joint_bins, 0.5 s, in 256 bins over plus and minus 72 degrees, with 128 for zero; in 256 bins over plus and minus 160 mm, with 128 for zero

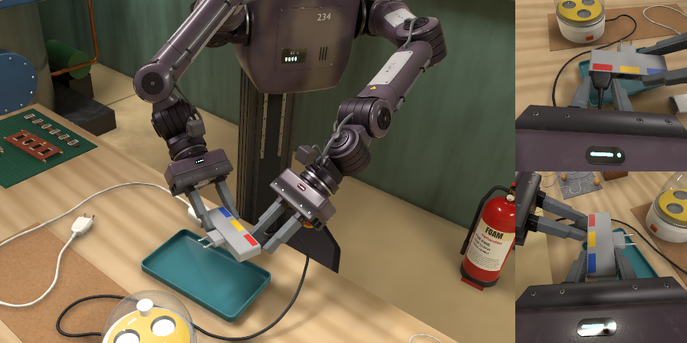R joints 131 -7 135 114 66 -27 -29, 576 -331 104, 80 24 -56, 29 -96 0, 41. L joints 97 -10 -114 49 -17 23 -80, 637 -270 97, 24 -77 -59, -96 -29 0, 32. Torso joints 610. Camera 1228 -500 671, -78 28 -57, 30 95 5

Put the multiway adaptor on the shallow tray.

128 128 128 128 128 128 128 72 128 128 128 128 128 128 128 115 128
